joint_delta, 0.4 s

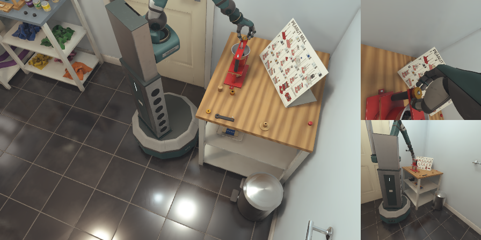R joints 38 16 128 -1 -19, 438 -295 1006, -10 -18 -98, 92 -39 -2, 31, tips 15 25 124, 24 70 125, 6 71 125. Torso joints 679. Base. Camera -533 -1038 2125, 28 43 -86, 78 -62 -6

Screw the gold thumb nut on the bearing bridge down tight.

R487494529442355504t500498500i500503500m500501501 B500500500
